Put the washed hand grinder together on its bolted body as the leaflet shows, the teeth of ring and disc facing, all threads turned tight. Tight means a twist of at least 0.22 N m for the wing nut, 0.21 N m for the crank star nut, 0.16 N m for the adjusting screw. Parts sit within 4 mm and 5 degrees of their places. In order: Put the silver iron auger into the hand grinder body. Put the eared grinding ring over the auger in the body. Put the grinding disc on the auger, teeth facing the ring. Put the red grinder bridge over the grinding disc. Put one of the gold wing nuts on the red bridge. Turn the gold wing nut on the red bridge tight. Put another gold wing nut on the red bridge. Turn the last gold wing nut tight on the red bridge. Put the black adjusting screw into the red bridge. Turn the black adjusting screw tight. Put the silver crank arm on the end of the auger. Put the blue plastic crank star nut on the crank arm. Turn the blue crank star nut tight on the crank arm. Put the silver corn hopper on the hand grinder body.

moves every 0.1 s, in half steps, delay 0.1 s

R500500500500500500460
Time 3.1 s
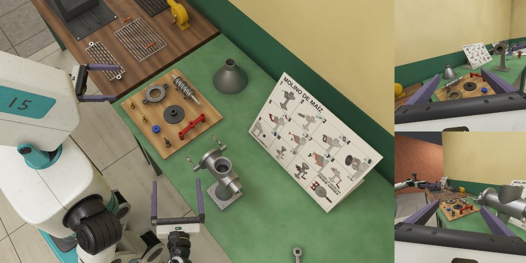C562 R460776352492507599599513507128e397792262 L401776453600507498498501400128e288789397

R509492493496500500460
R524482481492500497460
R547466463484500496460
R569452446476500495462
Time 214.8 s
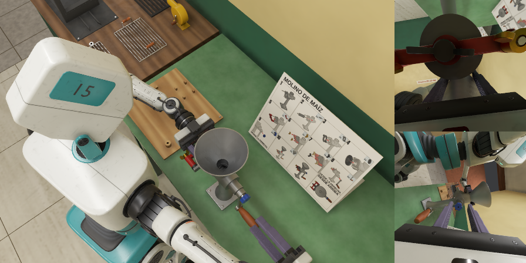C562 R520771316439501579528406522046e516711262 L500756355561501421579500561077e396758449

L500498500500500500503
hold
hold
hold
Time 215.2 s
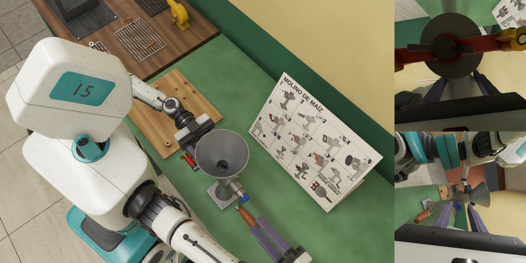C562 R520771316439501579528406522046e516711262 L500756355561501420580500561080e396758449

hold
hold
L500500500500500500512
hold
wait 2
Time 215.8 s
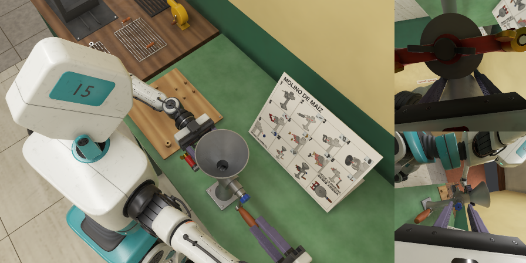C562 R520771316439501579528406522046e516711262 L500756355561501420580500561092e396758449

L493500509
L472500535
L452502561
L445502572498500498500
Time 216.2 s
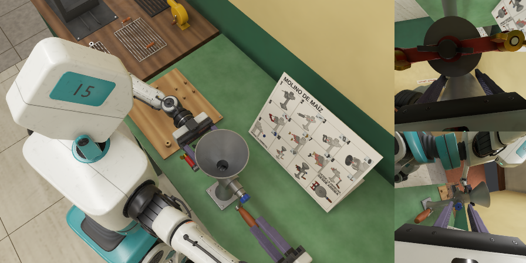C562 R520771316439500579528406522046e516711262 L497756358561501421579500561092e392758451

L445500572
L445500572
L450500567
L462500550
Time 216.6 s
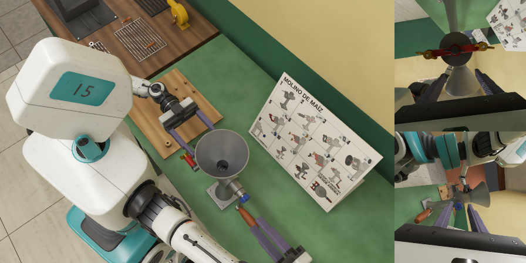C562 R520771316439500579528406522046e516711262 L485756374561500421579500561092e374759456

L476500529
L488500513
hold
hold
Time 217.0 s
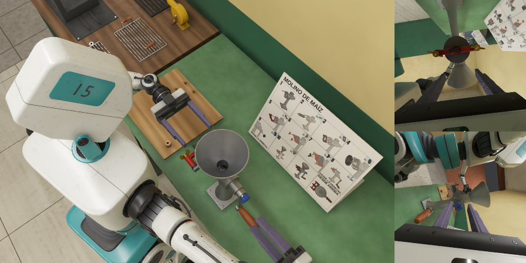C562 R520771316439500579528406522046e516711262 L479757382561500421579500561092e366759457

hold
hold
hold
hold
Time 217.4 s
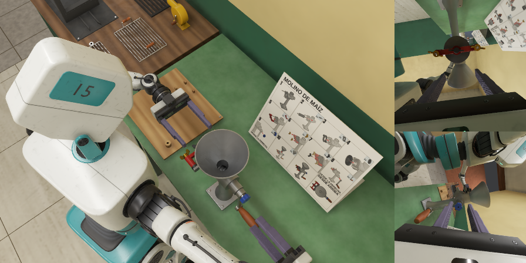C562 R520771316439500579528406522046e516711262 L479757382561500421579500561092e366759457

hold
hold
hold
hold
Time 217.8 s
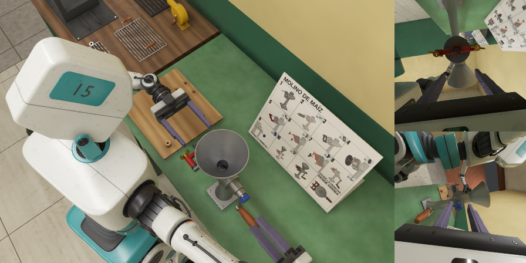C562 R520771316439501579528406522046e516711262 L479757382561500421579500561092e366759457

done
